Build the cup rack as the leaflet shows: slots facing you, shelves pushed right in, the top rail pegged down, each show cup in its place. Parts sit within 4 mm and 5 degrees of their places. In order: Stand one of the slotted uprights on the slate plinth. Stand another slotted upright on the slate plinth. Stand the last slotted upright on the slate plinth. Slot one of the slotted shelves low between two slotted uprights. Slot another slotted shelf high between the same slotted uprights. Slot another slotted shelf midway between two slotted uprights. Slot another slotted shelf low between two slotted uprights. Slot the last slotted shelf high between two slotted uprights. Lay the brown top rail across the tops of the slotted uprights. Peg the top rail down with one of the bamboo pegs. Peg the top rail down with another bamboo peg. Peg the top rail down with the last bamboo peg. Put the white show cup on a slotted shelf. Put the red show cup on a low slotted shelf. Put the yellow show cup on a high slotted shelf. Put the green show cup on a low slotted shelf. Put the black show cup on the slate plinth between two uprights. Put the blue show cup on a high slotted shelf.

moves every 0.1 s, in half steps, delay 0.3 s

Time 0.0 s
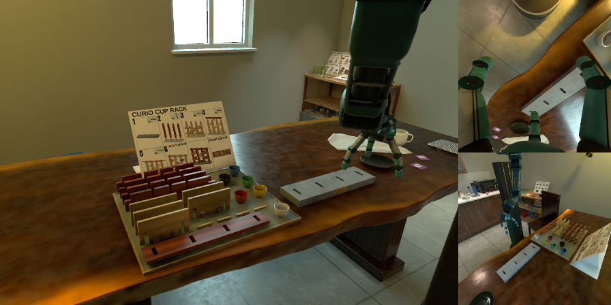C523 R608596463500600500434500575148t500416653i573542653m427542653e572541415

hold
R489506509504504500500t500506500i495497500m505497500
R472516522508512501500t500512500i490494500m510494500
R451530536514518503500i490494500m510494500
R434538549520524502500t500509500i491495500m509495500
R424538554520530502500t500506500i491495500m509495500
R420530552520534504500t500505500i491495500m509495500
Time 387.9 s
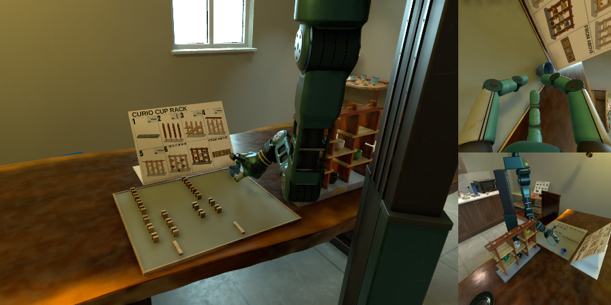C523 R512632522461561569560461569026t500478653i518511652m482511653e546592429

hold
hold
hold
hold
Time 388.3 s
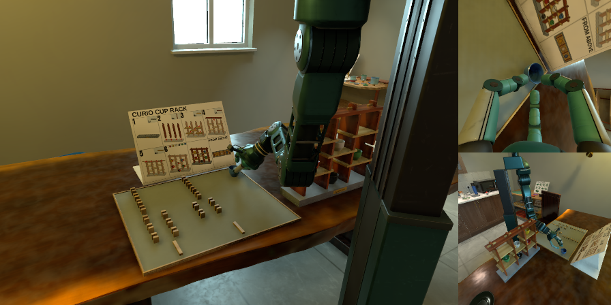C523 R512631529463564567561462570026t500478653i518511652m482511653e545590437

hold
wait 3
R496518506
R495536512
R495538514
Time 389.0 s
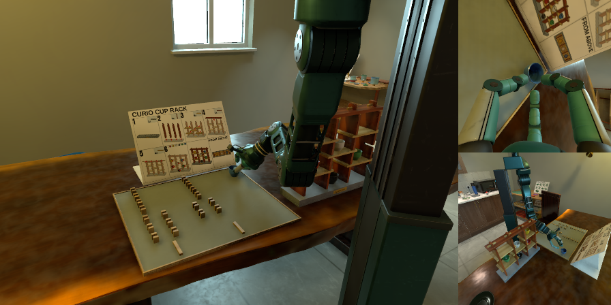C523 R512631529463564567561462570026t500478653i518511652m482511653e545590437

R497534510
R497530508
R496526506
R498516502
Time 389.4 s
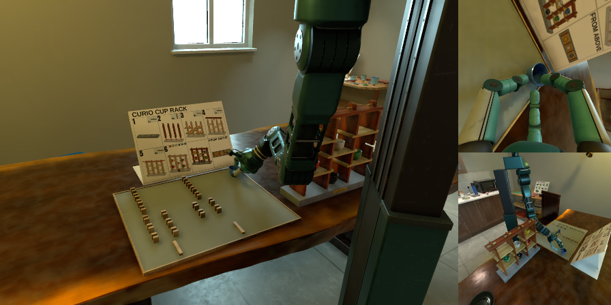C523 R511637532463564567561462570026t500478653i518511652m482511653e545589440

hold
hold
Rt500503500i498499500m503499500
R500500500t500505500i496498500m504497500
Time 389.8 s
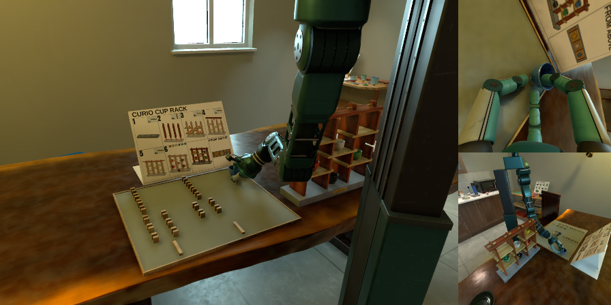C523 R510642533463564567561462570026t500479653i518511652m482511653e545588441

Rt500505500
Rt500505500i496497500m505497500
Rt500505500i496497500m505497500
Rt500505500i496497500m505497500
Rt500505500i495497500m505497500
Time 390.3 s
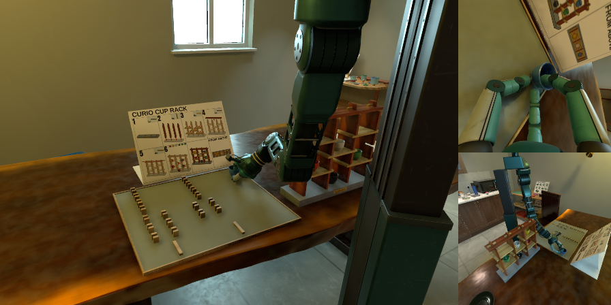C523 R510642533463564567561462570017t500484653i515509653m485508653e545588441

Rt500506500i499499500m505497500
Rt500502499i496498498m504498498
Rt500502498i495497497m504498497
R500496500t500504498i491495496m505497497
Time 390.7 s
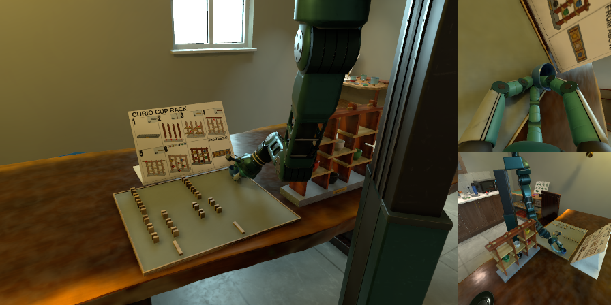C523 R510642533463564567561462570008t500489653i512507653m490506653e545588441

R500482500i493496497
R500464500
R500444496i495497498
R495434488502502500500
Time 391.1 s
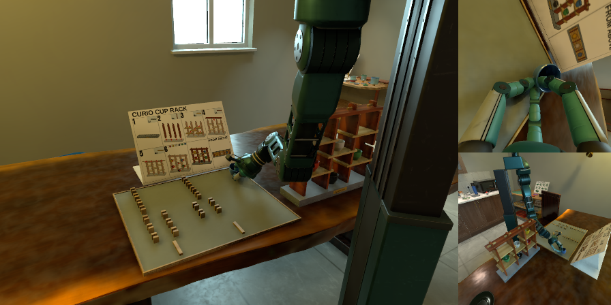C523 R510641533463564567561462570002t500491652i510506652m492504652e545588441

R479436459504504500500
R465444428504506500500
R459450409504506500500
R459452403504506500500
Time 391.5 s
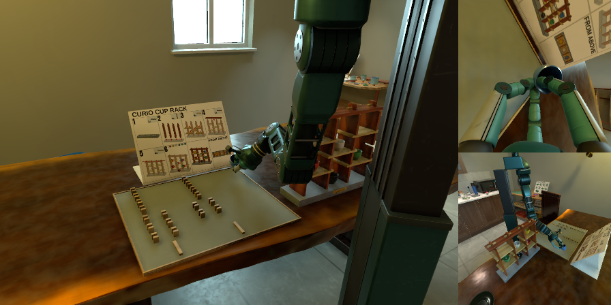C523 R510629531464564568562461569002t500491653i510506653m493504652e544590436

R461454405504506500500t500504498m505498498
R465456406504504502500i494497497m505497497
R469456408504504504500
R476458416
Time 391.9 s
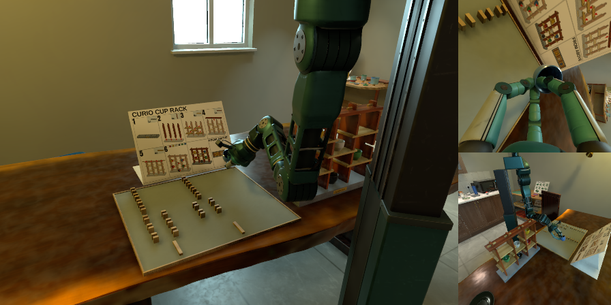C523 R501618511468562571564459565002t500491653i509505653m493504652e544594418

R481466431
R486476453500500502500
R494488476i495497497m504498498
hold
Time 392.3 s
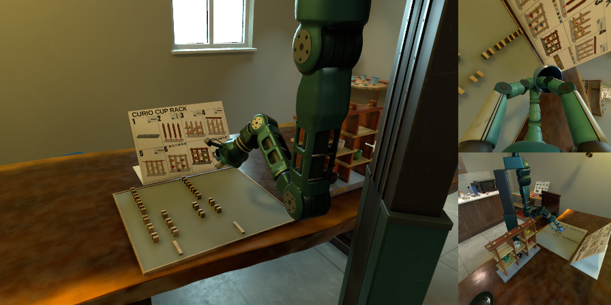C523 R495609493470560574567458562002t500492653i509505653m493504652e547594405

hold
hold
hold
B497500500
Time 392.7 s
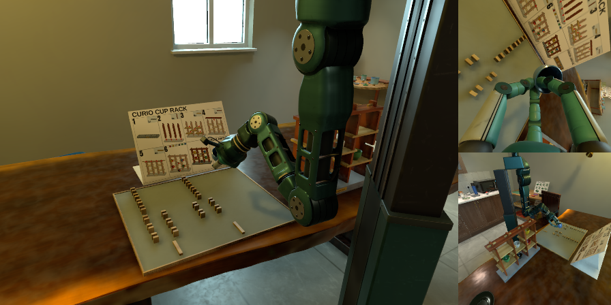C523 R494607488469560574567459562002t500492653i509505652m493504652e548594403

B490500501
B483500503
B476500503
B469500504
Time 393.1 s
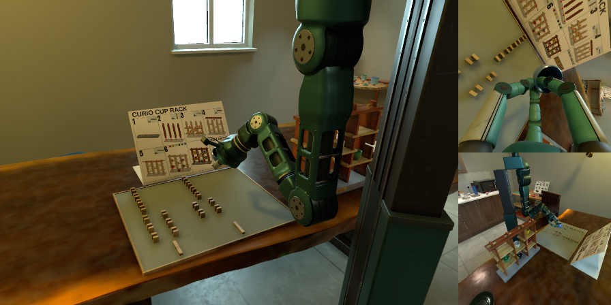C523 R495607488469560574567459562002t500492653i509505652m493504652e550594403

B463500504
B457500506
B452500507
B446500509
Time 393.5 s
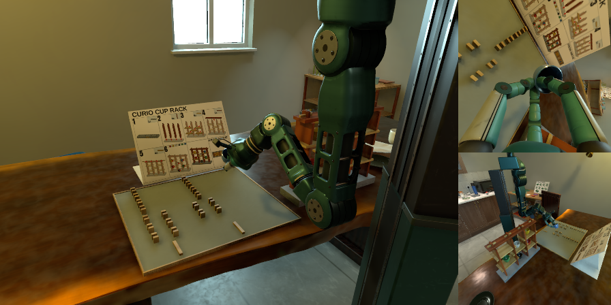C523 R506607484468560573566459563002t500492653i509505652m493504652e562594400

B442500510
B437499511
B434499511
B431499510
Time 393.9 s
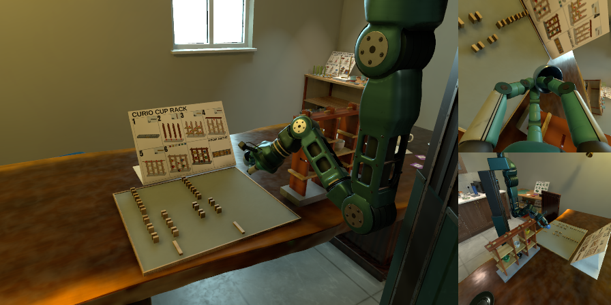C523 R526607478466560572564459564002t500492653i509505652m493504652e585594395

B429500510
B428499511
B427499512
B426499512
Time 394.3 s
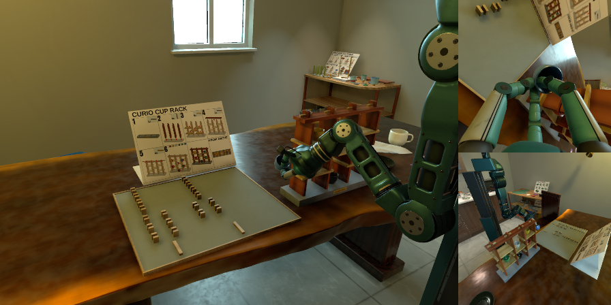C523 R553607470464560571562459566002t500492652i509505652m493504652e614594389

B427499511
B429499511
B430499510
B433499510
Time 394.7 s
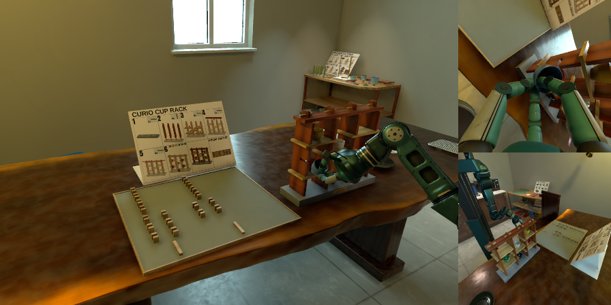C523 R582607463461560570560459569002t500492652i509505652m493504652e645594384

B436499510
B440500509
B444500508
B449500509
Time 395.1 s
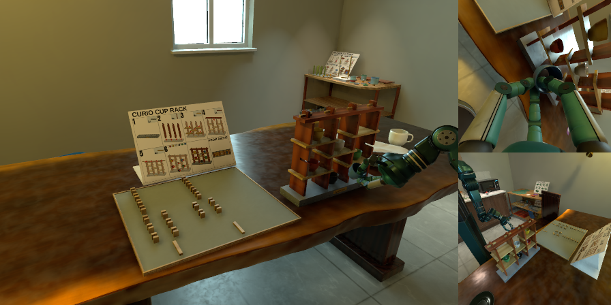C523 R608607457459560569558459571002t500492652i509505652m493504652e674594381

B455500508
Rm504499499 B461500507
B467500506
B473500505
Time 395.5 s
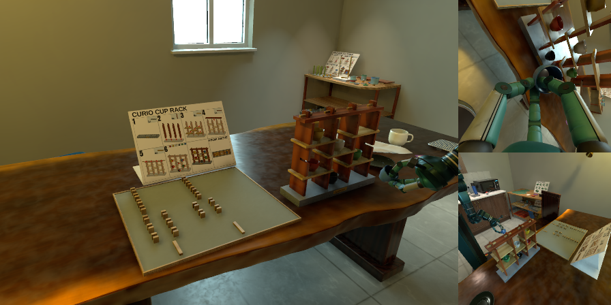C523 R629607454457560568556459572002t500492652i509505652m493504652e696594379

B480500503
B487500502
hold
hold
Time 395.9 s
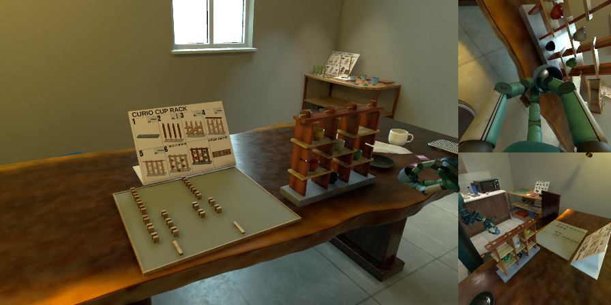C523 R640606452456560567555459573002t500492653i509505652m493504653e708594378

hold
hold
Rm504499498
R502498500
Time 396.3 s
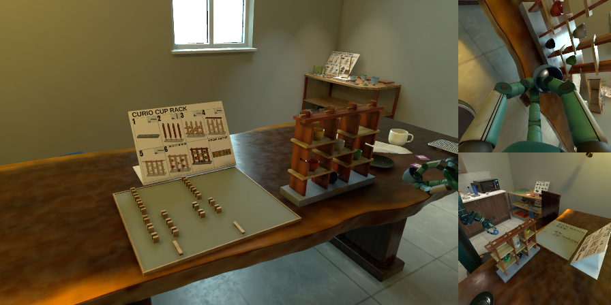C523 R641607452457560567555459573002t500492653i509505652m493504653e710594378

hold
hold
R496490524502502500500
R494480551502504502500
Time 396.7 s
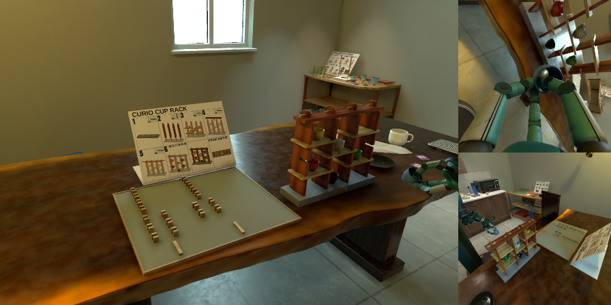C523 R641607452456560567555459573002t500492653i509505652m493504653e710594378

R493472573502504502500
R494466587502506502500
R495462593504506504500
R497460590504506504500
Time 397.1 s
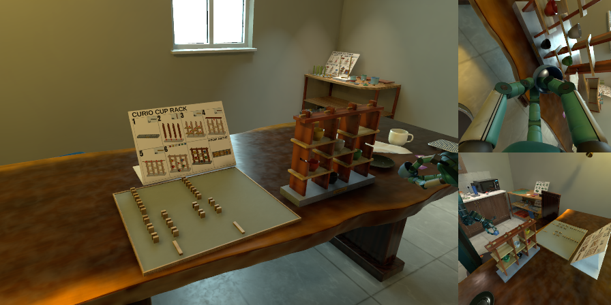C523 R640603461457559569557458571002t500492653i509505652m493504653e705594385

R499458588
R499456588502504502500
R499456588502504502500
R498458584502504502500i496497498m504499498
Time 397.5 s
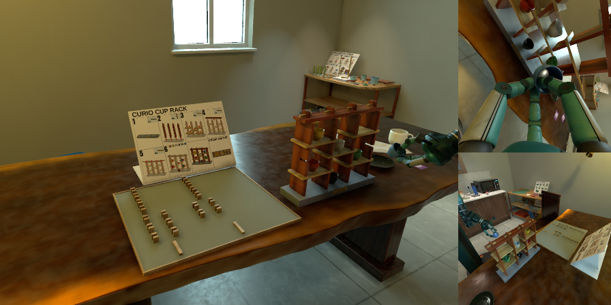C523 R639594481459557571560458568002t500492653i509505652m493504653e697592402

R493468573502504502500
R490482559
R487494545
R484500533i495496498m504499498
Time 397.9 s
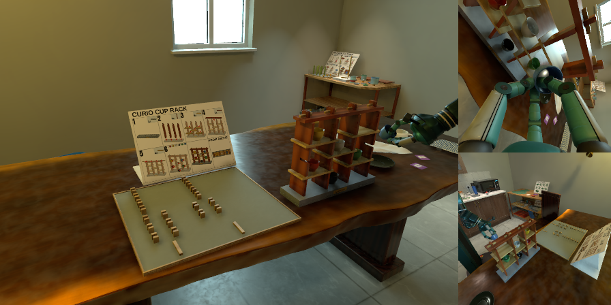C523 R639586499460555573562458566002t500492652i510506653m493504653e692585418

R489502517m504499498
Rm504499498
R500500500i495497497m504499498
Ri496497497m504499498
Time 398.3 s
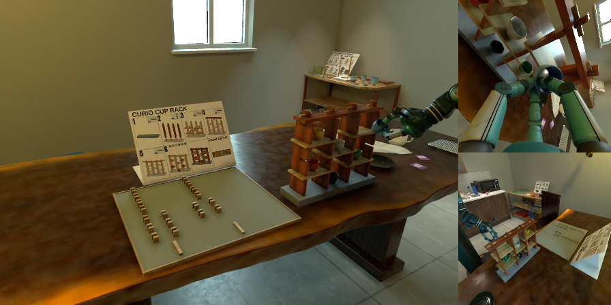C523 R636586507460555573563458565002t500492652i509505653m493504653e690582424

Ri496497497m504499498
Ri496497498m504499498
Ri495497498m504499498
Rm504499498
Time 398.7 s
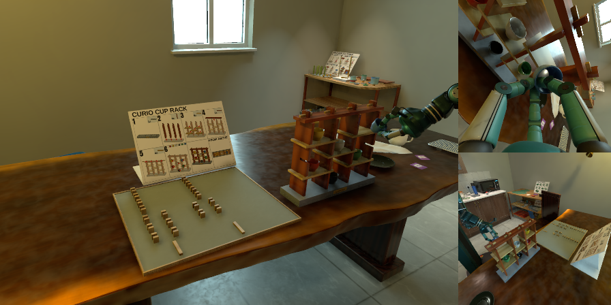C523 R636586507460555574563458565002t500492652i510506653m493504653e690582424

Ri495496497m504499498
Rm504499498
Rm504499498
Ri496497498m504499498
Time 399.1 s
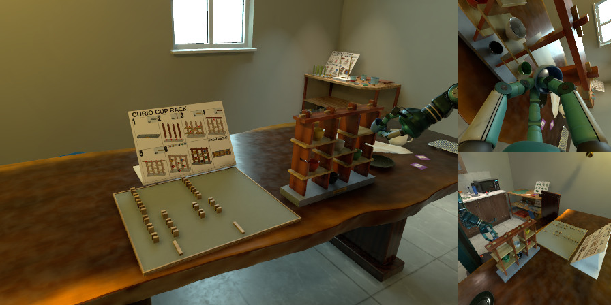C523 R636586507460555574563458565002t500492652i510505653m493504653e690582424

R500500502i496497498m504499498
R497502516i496497498m504499498
R494502531500500502500i495497497m504499498
R491502537m504499498
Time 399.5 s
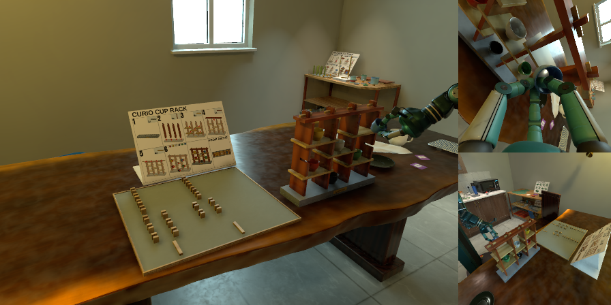C523 R636586507460555574563458565002t500492652i509505653m493504653e690582424

R489500535m504499498
R486500529i496497498m504499498
R486500527i496497498m504499498
R484500525i496497498m504499498
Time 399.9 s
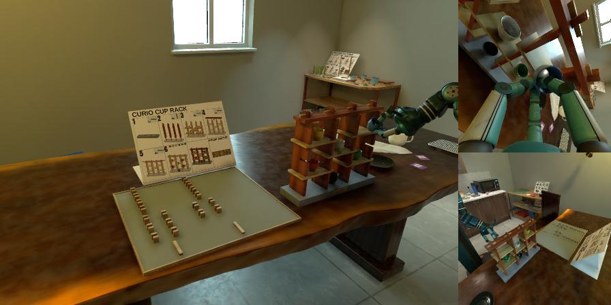C523 R634586514460555573563458566002t500492652i509505653m493504653e689579429

R486500523i495496497m504499498
R489502519m504499498
R493504513t500503499i496497498m503499499
R496502506t500501500i499499500m501500500
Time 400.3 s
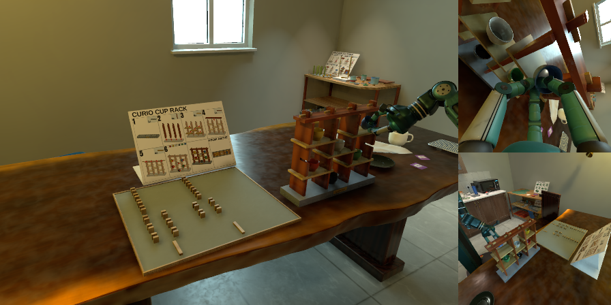C523 R631586520460555573563458565002t500492652i510506653m493504652e687575433

Rt500499500i501500500m499500500
Rt500499500i501501500m499501500
Rt500498499i502501499m498501499
Rt500497500m497501500
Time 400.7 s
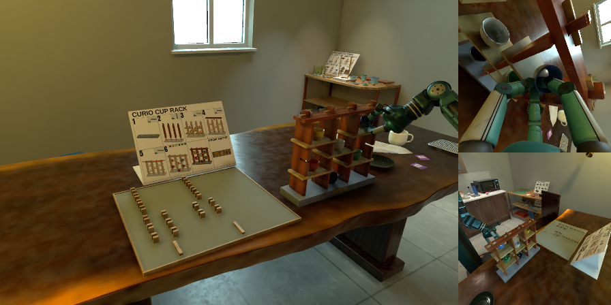C523 R630587521460555574563458565003t500491653i510506653m492505653e686574434

Rt500493500i504502499m494503500
Rt500489500i508504499m490506500
Ri508505499m490506500
Rt500496500i504503500m495503500
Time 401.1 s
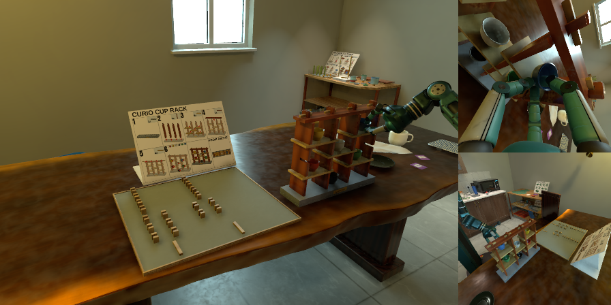C523 R630587521460555574563458565010t500488653i513508653m489506652e686574434

Ri500500501m499500500
R500500498506500504500i498499500
R502500498513500507500
R502498498519502511500i498499500
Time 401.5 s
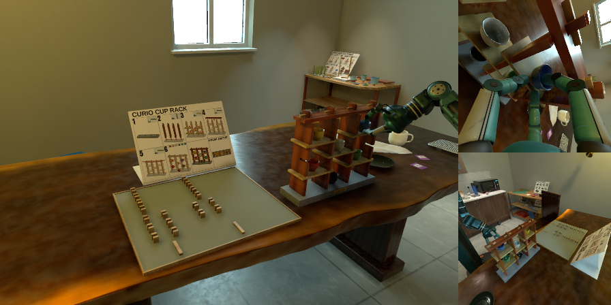C523 R630587521460554574563458565026t500480652i520511652m481511652e686574434

R502496498523502512500
R502496496527500514500
R504496494531498516500
R502500494531500518500
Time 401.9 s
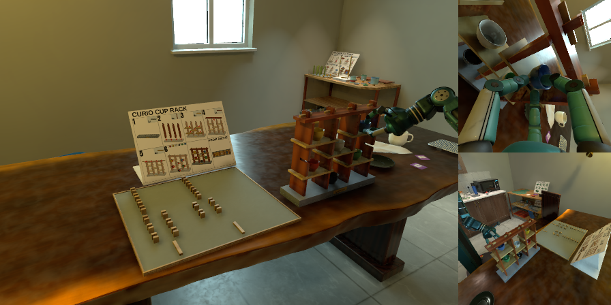C523 R630586521457542580567455559024t500480653i518510653m482510652e689579428

R502502496527500516500
R500502500521500510500
R498502504513500507500
R495502508506500504500
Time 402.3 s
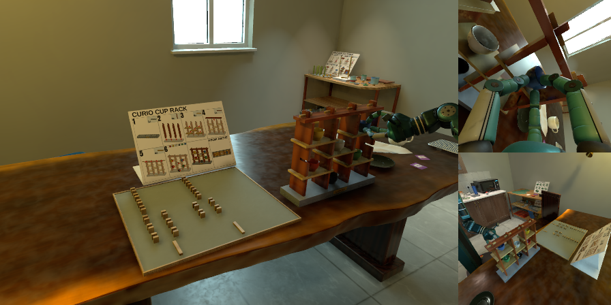C523 R630585520453519586572451550023t500480653i517510653m483510652e692585420

R493500511
R493498511
R495500508
R496500504
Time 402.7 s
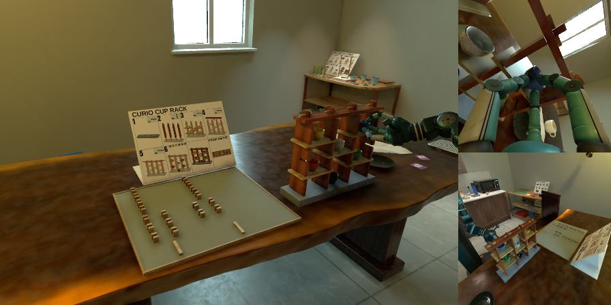C523 R630585522453512587574451546023t500480653i517510653m482510652e692585420

hold
hold
R511500481
R519500460t500497500i503502500m498501500
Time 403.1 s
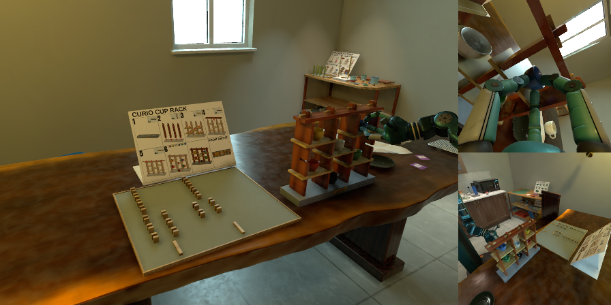C523 R629585523453512587574451546023t500480653i517510653m482510652e692584421

R518504445502498498500t500492500i508504500m493504500
R505506435506494498500t500486500i512507500m488507500
R480514425514490497500t500483500i515509500m485509500
R458520419518488497500t500482500i516509500m484509500
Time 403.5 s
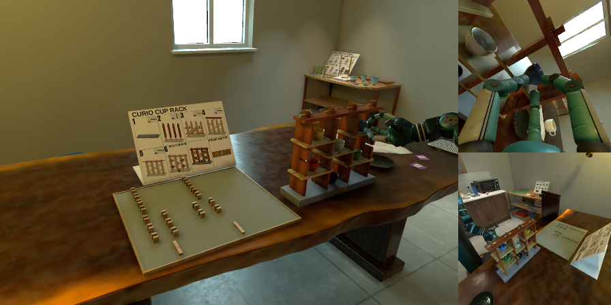C523 R632586516452512587573450547028t500477653i519511653m481511652e694588414

R446524416520486495500t500482500i517510500m483510500
R444522416520484495500t500482500i517510500m483510500
R448522416520484497500t500482500i517510500m483510500
R454518421518484497500t500482500i516510500m483510500
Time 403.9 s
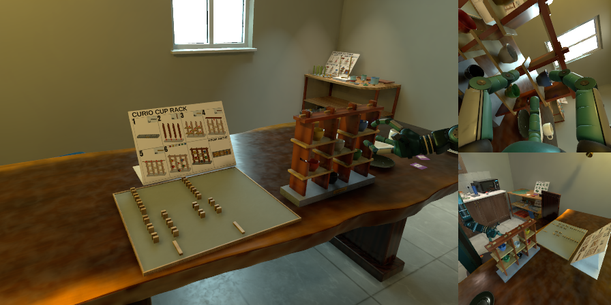C523 R624589499445504584567442547070t500456653i537521653m463521652e697592402

R465514438514486497500t500482500i516509500m484509500
R475510456510490497500t500482500i516509500m484509500
R486506477t500485500i516509499m484509500
hold
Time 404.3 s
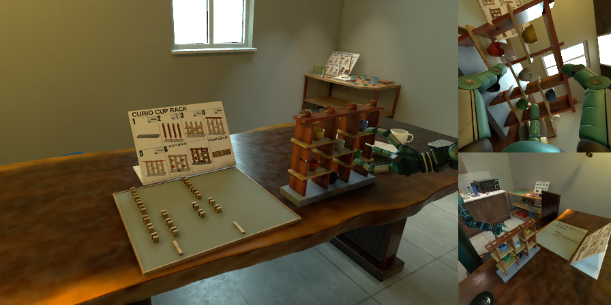C523 R614593483436495577560435546116t500433653i557533653m443533653e699594393

Rt500492499
Rt500496499
R500500500t500498500
hold
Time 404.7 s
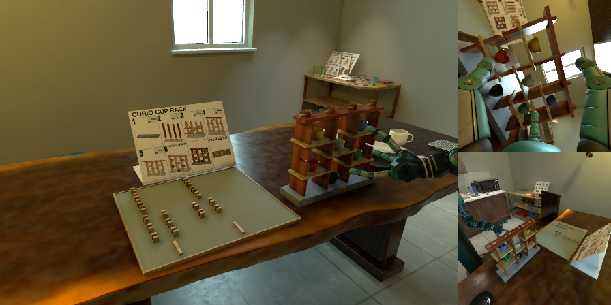C523 R612594480435494576559433545148t500418653i573542652m427542653e700594392

hold
hold
hold
hold
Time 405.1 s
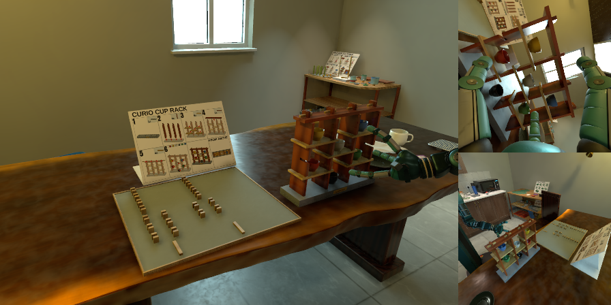C523 R612594480435494576559433546148t500415653i573542652m427542653e700594392

hold
hold
hold
hold
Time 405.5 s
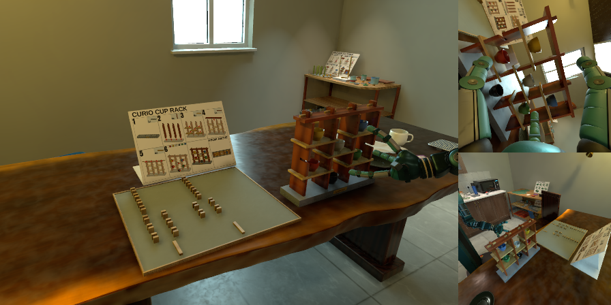C523 R612594480435494576559433546148t500415653i573542652m427542653e700594392

done
